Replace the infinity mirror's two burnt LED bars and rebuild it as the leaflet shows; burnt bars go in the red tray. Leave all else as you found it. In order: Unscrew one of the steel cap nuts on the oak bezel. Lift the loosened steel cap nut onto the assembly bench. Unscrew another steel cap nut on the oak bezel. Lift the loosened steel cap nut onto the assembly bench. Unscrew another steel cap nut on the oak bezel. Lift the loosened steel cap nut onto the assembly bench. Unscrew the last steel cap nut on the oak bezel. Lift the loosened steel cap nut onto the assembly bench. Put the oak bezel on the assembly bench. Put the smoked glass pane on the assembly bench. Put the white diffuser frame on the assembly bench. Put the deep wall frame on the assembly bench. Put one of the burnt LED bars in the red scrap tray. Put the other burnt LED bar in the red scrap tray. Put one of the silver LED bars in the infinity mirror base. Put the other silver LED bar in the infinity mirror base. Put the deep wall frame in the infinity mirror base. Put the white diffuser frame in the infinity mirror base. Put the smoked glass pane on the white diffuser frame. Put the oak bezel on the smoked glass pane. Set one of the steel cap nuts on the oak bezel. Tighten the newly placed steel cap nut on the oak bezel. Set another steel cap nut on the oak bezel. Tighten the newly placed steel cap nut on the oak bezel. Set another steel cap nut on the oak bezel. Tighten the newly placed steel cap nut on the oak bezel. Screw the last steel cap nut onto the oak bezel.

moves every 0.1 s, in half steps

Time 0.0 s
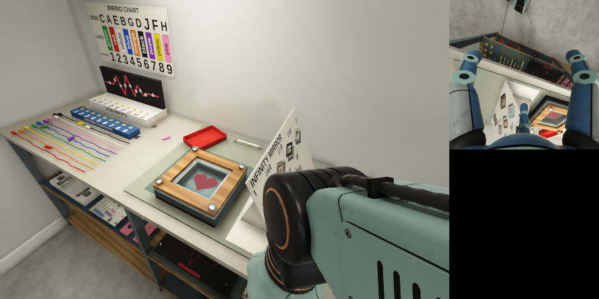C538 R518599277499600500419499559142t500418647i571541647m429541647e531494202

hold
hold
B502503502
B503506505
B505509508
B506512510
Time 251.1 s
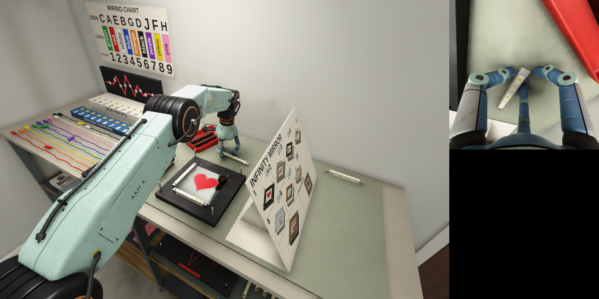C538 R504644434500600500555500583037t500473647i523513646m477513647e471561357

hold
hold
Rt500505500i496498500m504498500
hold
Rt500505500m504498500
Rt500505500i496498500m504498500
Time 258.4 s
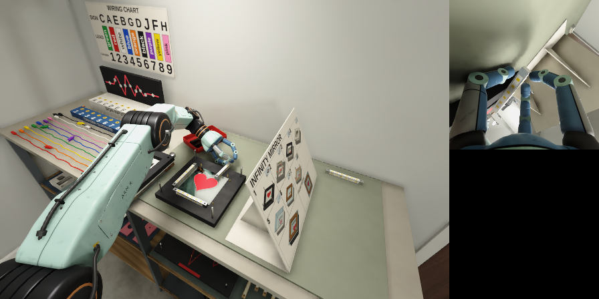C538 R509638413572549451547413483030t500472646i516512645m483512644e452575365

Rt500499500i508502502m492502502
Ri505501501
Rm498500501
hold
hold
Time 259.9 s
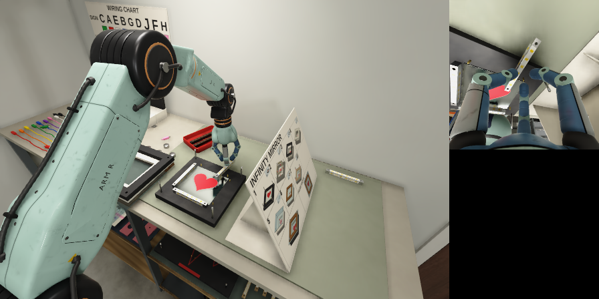C538 R504629403508600495585491448021t500481645i516509645m485509645e464526340

R503516490517504526500
Ri503502502
R500502500t500499500
hold
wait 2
R499514498
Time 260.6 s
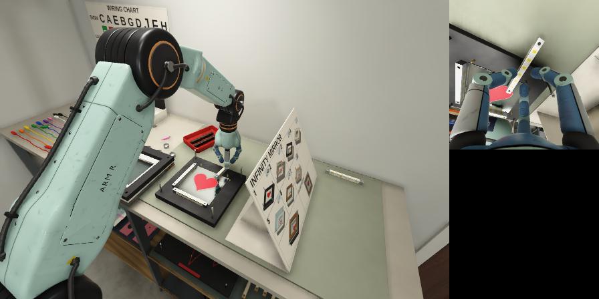C538 R504631402500600500585500447027t500478647i519511647m481511647e467525338

R499528498
R501534498
R500532500502500501500
R498520499
R500506500
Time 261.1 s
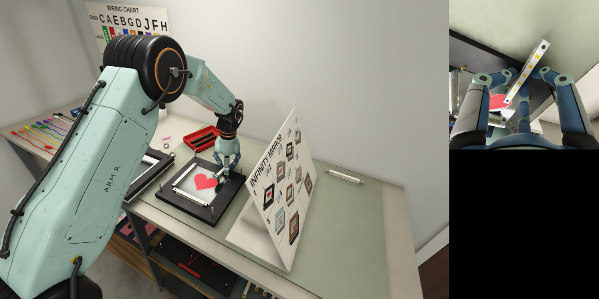C538 R504638402500600500585500447027t500478647i519511647m481511647e468528340

hold
hold
Rt500505500i496497500m504497500
hold
Rt500505500i495497500m505497500
Rt500505500i495497500m505497500
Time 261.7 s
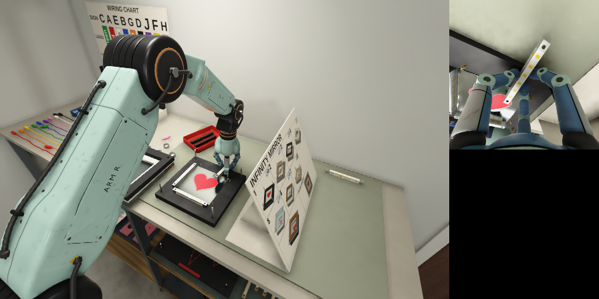C538 R504638402500600500585500447018t500483647i515509647m485509647e468528340

Rt500500499i495497500m501500500
Rt500500499i495496499
Ri494496499
Rt500508497i493496496m509494496
Rt500515494i487492492m516490491
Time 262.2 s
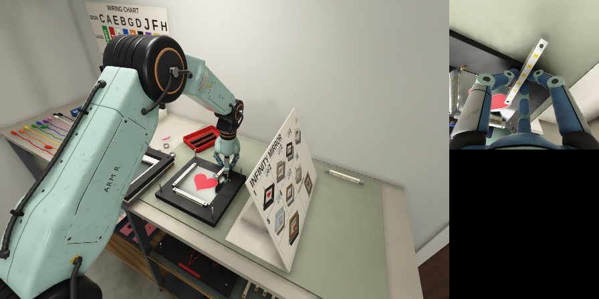C538 R504638402500600500585500447011t500483647i508507646m489507646e468528340

Rt500519491i483489487m520488487
R500494500t500518491i487487489m513489490
R500482500t500518491m511489492
R500474500t500517491i489487490
R500472500m510488492
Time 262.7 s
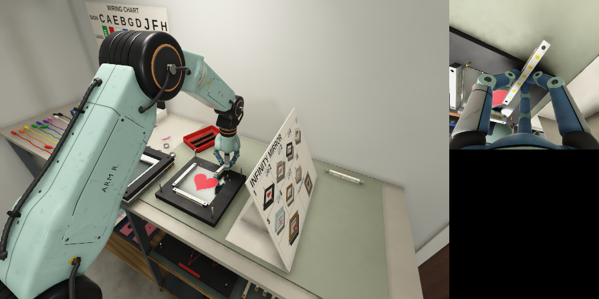C538 R504634402500600501585500447006t500484646i506507645m494507644e467526339

R500480500i490486491
R500490500
Ri491485491m509487492
hold
hold
R498490499499476502500
